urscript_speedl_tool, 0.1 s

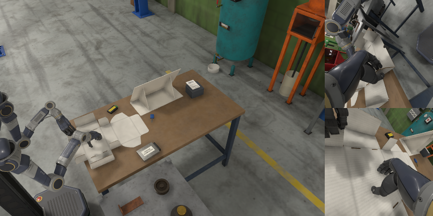R -546 1369 1081, 0 100 1, 28 -1 96, 54, tips 15 13 124, 21 82 125, 4 81 125, -12 83 121, -27 85 109. L -726 1324 1139, 23 96 12, -52 2 86, 16, tips 15 -31 125, 21 -61 125, 4 -62 126, -12 -61 122, -28 -63 109. Base. Camera 2186, -3 69 72, 100 4 0

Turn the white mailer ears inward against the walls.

speedl(in_tool([0.000, 0.000, 0.000, 0.00, 0.00, 0.00]), a=5) # right
rq_move(104) # right
set_thumb([0.000, 0.000, 0.000]) # right
set_index([0.000, 0.000, 0.000]) # right
set_middle([0.000, 0.000, 0.000]) # right
set_ring([0.000, 0.000, 0.000]) # right
set_little([0.000, 0.000, 0.000]) # right
speedl(in_tool([0.000, 0.000, 0.000, 0.00, 0.00, 0.00]), a=5) # left
rq_move(241) # left
set_thumb([-0.009, 0.017, 0.018]) # left
set_index([0.000, 0.000, 0.000]) # left
set_middle([0.000, 0.028, 0.010]) # left
set_ring([0.000, -0.012, 0.001]) # left
set_little([0.000, 0.000, 0.000]) # left
set_base([0.000, 0.000, 0.00])
